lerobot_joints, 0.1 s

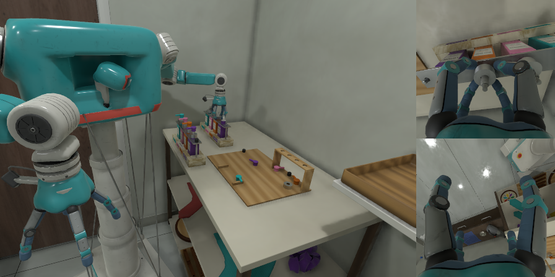R joints 68 46 -69 92 -100 86 148, 485 -202 215, 0 0 -100, 0 100 0, 126, tips 0 -73 123, 72 0 123, 0 72 123, -72 0 123. L joints -55 33 53 104 62 -90 -30, -42 661 137, -1 0 -100, -96 -26 1, 38, tips 0 26 123, 27 0 123, 0 -25 123, -24 0 122. Torso joints 582. Base. Camera 867 -232 542, -68 62 -40, 66 75 4
{"right_j1.pos": 67.9, "right_j2.pos": 46.1, "right_j3.pos": -68.6, "right_j4.pos": 91.7, "right_j5.pos": -100.1, "right_j6.pos": 85.7, "right_j7.pos": 147.9, "right_grip.pos": 100, "right_thumb_x.pos": 0.0, "right_thumb_y.pos": -72.6, "right_thumb_z.pos": 123.2, "right_index_x.pos": 72.4, "right_index_y.pos": 0.0, "right_index_z.pos": 123.3, "right_middle_x.pos": 0.0, "right_middle_y.pos": 72.5, "right_middle_z.pos": 123.2, "right_ring_x.pos": -72.4, "right_ring_y.pos": 0.0, "right_ring_z.pos": 123.3, "left_j1.pos": -54.6, "left_j2.pos": 33.4, "left_j3.pos": 53.2, "left_j4.pos": 104.2, "left_j5.pos": 62.1, "left_j6.pos": -90.2, "left_j7.pos": -29.8, "left_grip.pos": 30, "left_thumb_x.pos": 0.0, "left_thumb_y.pos": 26.4, "left_thumb_z.pos": 122.8, "left_index_x.pos": 27.4, "left_index_y.pos": 0.0, "left_index_z.pos": 123.1, "left_middle_x.pos": 0.0, "left_middle_y.pos": -24.8, "left_middle_z.pos": 123.1, "left_ring_x.pos": -23.7, "left_ring_y.pos": 0.0, "left_ring_z.pos": 122.5, "t1.pos": 582.1, "forward.pos": 0.0, "left.pos": 0.0, "turn_left.pos": 0.0}

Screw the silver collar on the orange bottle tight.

{"right_j1.pos": 67.9, "right_j2.pos": 46.2, "right_j3.pos": -68.6, "right_j4.pos": 91.7, "right_j5.pos": -100.1, "right_j6.pos": 85.7, "right_j7.pos": 147.9, "right_grip.pos": 100, "right_thumb_x.pos": 0.0, "right_thumb_y.pos": -72.5, "right_thumb_z.pos": 123.2, "right_index_x.pos": 72.3, "right_index_y.pos": 0.0, "right_index_z.pos": 123.3, "right_middle_x.pos": 0.0, "right_middle_y.pos": 72.3, "right_middle_z.pos": 123.3, "right_ring_x.pos": -72.3, "right_ring_y.pos": 0.0, "right_ring_z.pos": 123.3, "left_j1.pos": -55.3, "left_j2.pos": 33.9, "left_j3.pos": 54.4, "left_j4.pos": 105.3, "left_j5.pos": 63.2, "left_j6.pos": -91.3, "left_j7.pos": -29.3, "left_grip.pos": 36, "left_thumb_x.pos": 0.0, "left_thumb_y.pos": 29.1, "left_thumb_z.pos": 123.2, "left_index_x.pos": 29.4, "left_index_y.pos": 0.0, "left_index_z.pos": 123.1, "left_middle_x.pos": 0.0, "left_middle_y.pos": -29.6, "left_middle_z.pos": 123.5, "left_ring_x.pos": -29.3, "left_ring_y.pos": 0.0, "left_ring_z.pos": 123.0, "t1.pos": 582.1, "forward.pos": 0.1, "left.pos": 0.0, "turn_left.pos": 0.0}
